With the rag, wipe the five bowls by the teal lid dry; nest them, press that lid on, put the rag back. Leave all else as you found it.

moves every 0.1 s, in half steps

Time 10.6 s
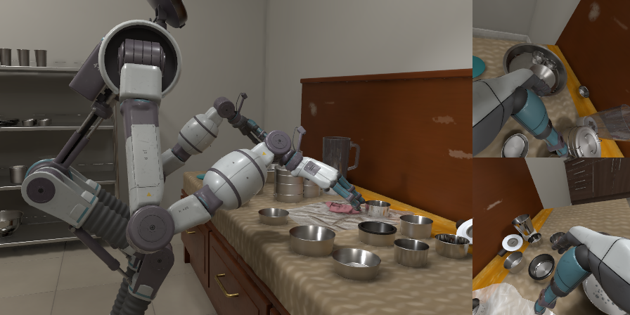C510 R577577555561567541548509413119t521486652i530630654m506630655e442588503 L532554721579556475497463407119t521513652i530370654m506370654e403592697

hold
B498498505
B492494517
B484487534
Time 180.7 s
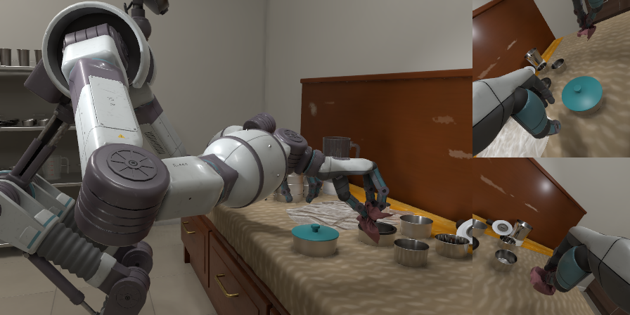C510 R577568486549587498587451497000t519539652i529557653m506558653e455537395 L546579563513599500407512534042t522473653i530411655m506410654e447579646

R518508607500484502500 L466492608500474486500e412498571
R518508607500484500500 L465492610500474486500
R518508607500484500500e550544563 L464492608500476486500
R519508605500484500500e552538563 L464494608500476486500
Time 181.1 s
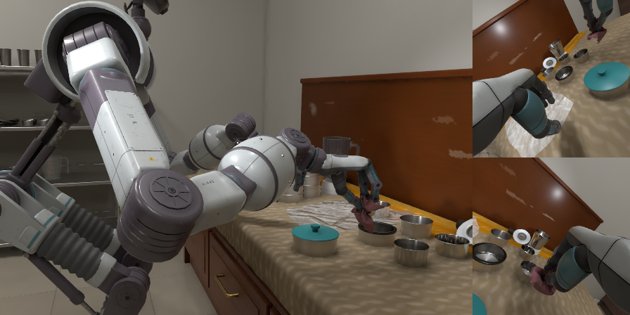C510 R581569507548587502587452506000t519539652i529557653m506558653e466549409 L540577583522598501404521518042t522473653i530411655m506410654e427578661

R519506605502486500500e552536565 L466494607500476486500
R518508607502486502500e550534569 L466494607500476486500
R518506607500484500500e549528571 L466492608500474486500
R518506607500484500500e547526571 L466492608500474486500
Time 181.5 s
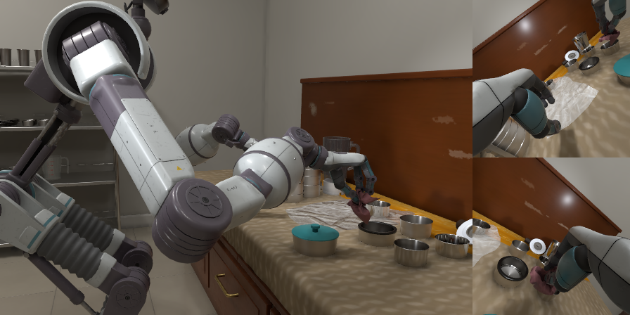C510 R585571533547588508586452517000t519539652i529557653m506558653e477556423 L532575609533594505406533498042t522473653i530411655m506410654e406573672

R518508607500484500500e547522573 L466492607500474486500
R520506608500484500500e547516573 L466492607502474484500
R519508605500484500500e545514572 L466494608502476486500
R519506605500484502500e543510574 L466494607500476486500
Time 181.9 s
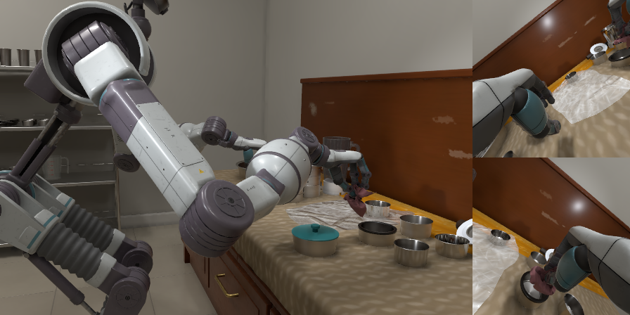C510 R589573556545588513584453527000t519539652i529557653m506558653e487560439 L525573633541591512411542482042t522473653i530411655m506410654e386567678

R518506607500484502500e541506576 L469492603500476486500
R518506607502484500500e541502576 L471494587500478488500
R519508605502484500500e539502574 L477498568501482490500
R519508605500484500500e539498576 L486498543
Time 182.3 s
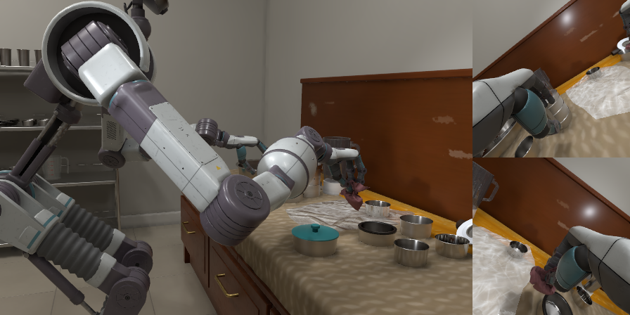C510 R593574579543589518581454536000t519539652i529557653m506558653e496560456 L520572650546587517418549470042t522473653i530411655m506410654e370563678

R520506608500484500500e538492578 L496500518502496498500
R520508608500484500500e536488579
R519508605502486500500e532488579
R519506605502486500500 L500500500
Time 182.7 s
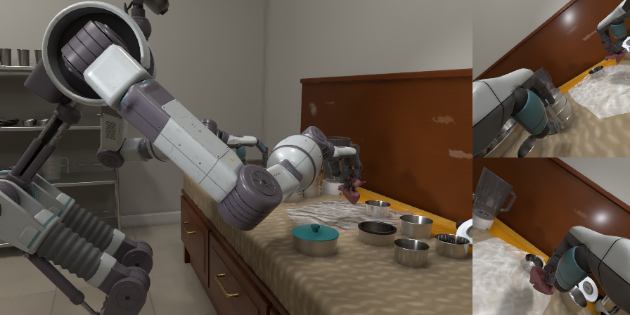C510 R597576602540589523576454545000t519539652i529557653m506558653e504558473 L520572651546587518419550469042t522473653i530411655m506410654e368563678

R518506607502484502500
R519508605500484502500
R519506601500484500500e528470580
R517506587500488500500e523472568
